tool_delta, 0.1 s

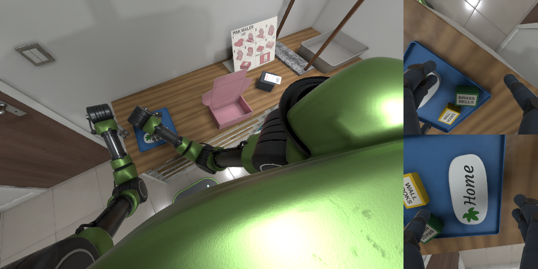R -283 697 367, 0 100 0, 41 0 -91, 123, tips 0 -71 146, 12 70 147, -12 69 147. L -470 681 347, 0 100 0, -85 0 52, 99, tips 0 59 146, 12 -58 147, -12 -58 147. Base. Camera 1593, 0 90 43, 100 0 0

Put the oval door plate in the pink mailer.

R499499506500500500489t500508500i500492500m500492500 L500500500500500500501t500501500i500500500m500500500 B500500500
